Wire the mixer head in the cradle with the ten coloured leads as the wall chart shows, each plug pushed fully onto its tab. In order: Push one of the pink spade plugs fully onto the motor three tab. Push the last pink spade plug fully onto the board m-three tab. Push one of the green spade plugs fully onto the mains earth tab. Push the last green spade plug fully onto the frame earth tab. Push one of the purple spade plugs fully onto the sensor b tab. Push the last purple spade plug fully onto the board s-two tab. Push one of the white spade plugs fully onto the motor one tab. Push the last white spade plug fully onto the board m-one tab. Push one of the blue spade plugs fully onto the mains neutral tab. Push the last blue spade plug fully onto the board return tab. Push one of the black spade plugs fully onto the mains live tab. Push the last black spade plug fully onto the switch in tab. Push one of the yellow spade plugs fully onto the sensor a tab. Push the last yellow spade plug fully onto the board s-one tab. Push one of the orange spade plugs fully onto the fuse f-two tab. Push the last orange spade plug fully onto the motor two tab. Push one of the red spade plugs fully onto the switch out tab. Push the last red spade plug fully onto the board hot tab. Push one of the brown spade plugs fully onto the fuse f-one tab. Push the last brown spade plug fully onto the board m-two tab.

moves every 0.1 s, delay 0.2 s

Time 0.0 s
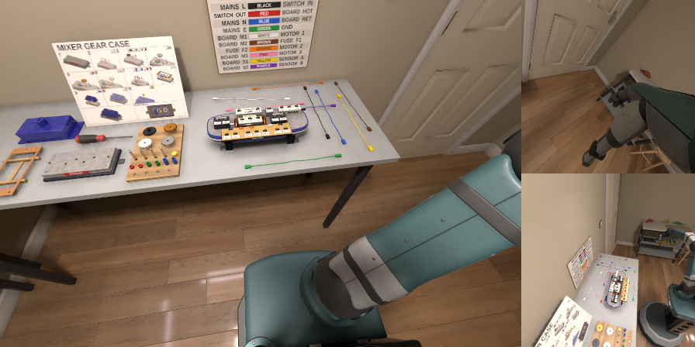C555 R684600336500600499590500543096t515488623i521606624m504606625e580539283 E496555

hold
Rm500498500
Ri498500500m500481499
Ri496500500m500456485
Ri495500500m501444462
Rm502458456
Ri498500500m502481468
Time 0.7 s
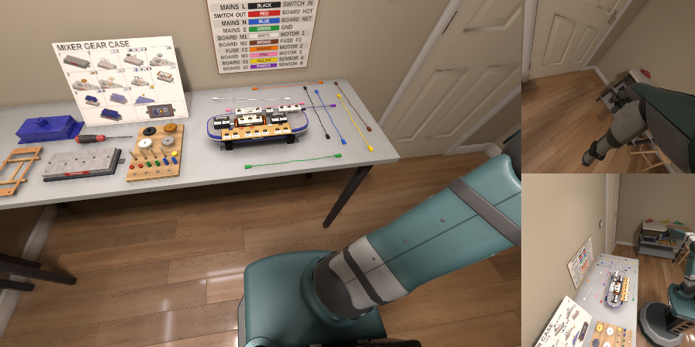C555 R684600336500600499590500543086t515488623i518605624m504574618e579539283 E496555

hold
Rm501498493
Rm500500495
R500499500
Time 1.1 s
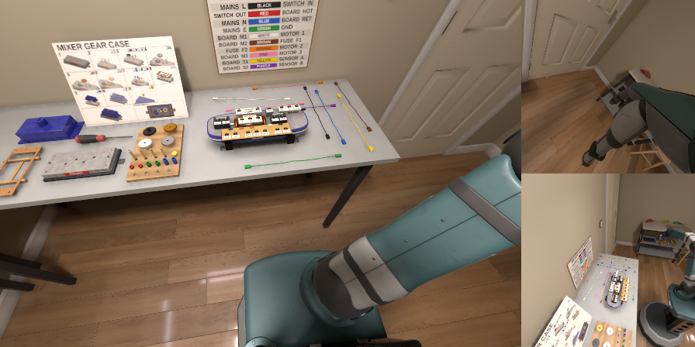C555 R684600336500600499590500543071t515488623i516605624m506543579e579539283 E496555

R500496500e500496500
R500492500e500492500
R500488500e500487500
R500485500e500484500
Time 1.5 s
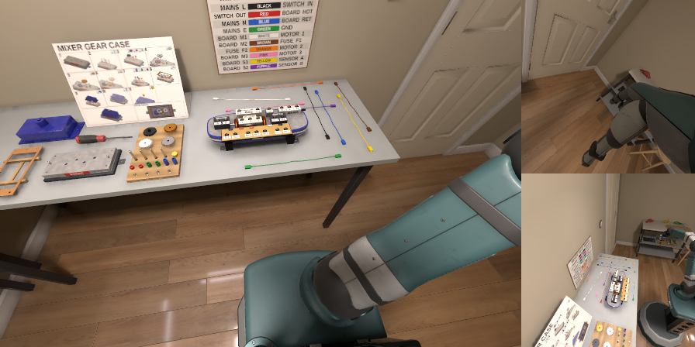C555 R684600336500600499590500543072t515488623i516605624m506544574e579539283 E496555

R500482500e500481500
R500478500e500479500
R500475500e500478500
R500473500e499478500
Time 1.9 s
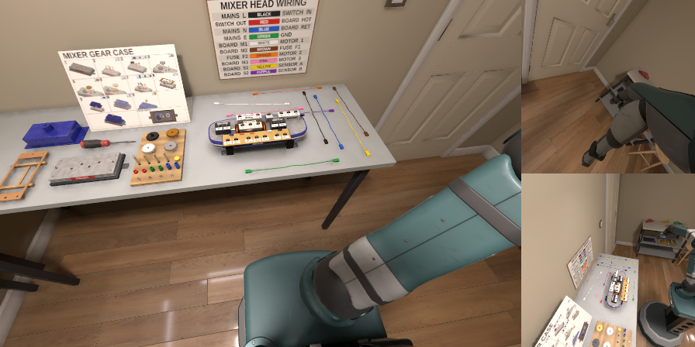C555 R684600336500600499590500543072t515488623i516605624m506544574e580540283 E496555

R500475500e499479500
R500478500e500479500
R500480500e500479500
R500479500e500479500
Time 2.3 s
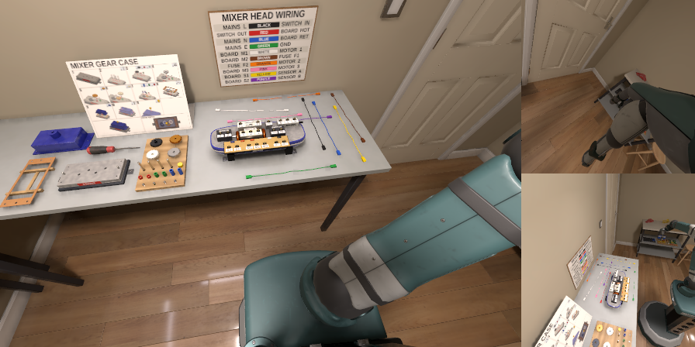C555 R684598336500600499590500543072t515488623i516605624m506544574e579540283 E496555

R500480500e500479500
R500479500e500479500
R500480500e500479500
R500478500e500479500
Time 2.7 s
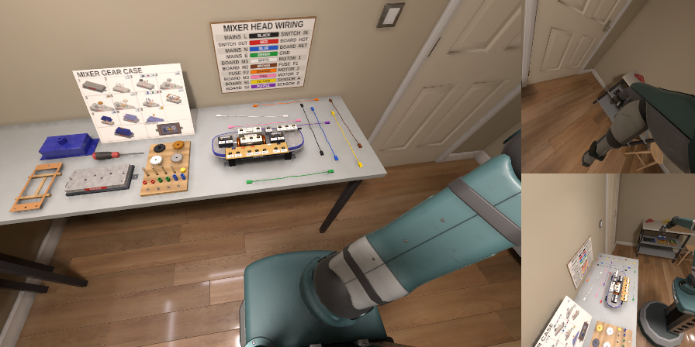C555 R684599336500600499590500543072t515488623i516605624m506544574e579540283 E496555

R500479500e500479500
R500480500e500479500
R500479500e500479500
R500479500e500479500
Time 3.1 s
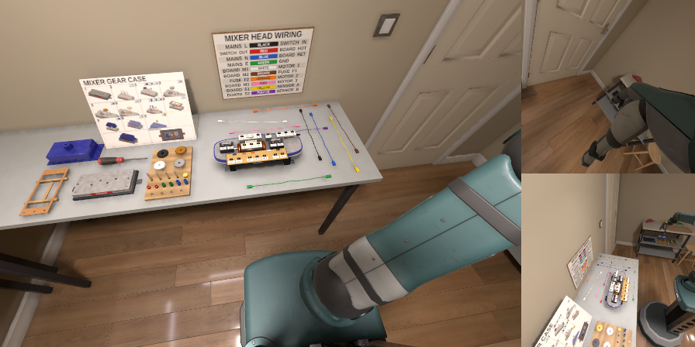C555 R684599336500600499590500543072t515488623i516605624m506544574e579540283 E496555

R500479500e500479500
R500479500e500479500
R500479500e500479500
R500478500e500479500
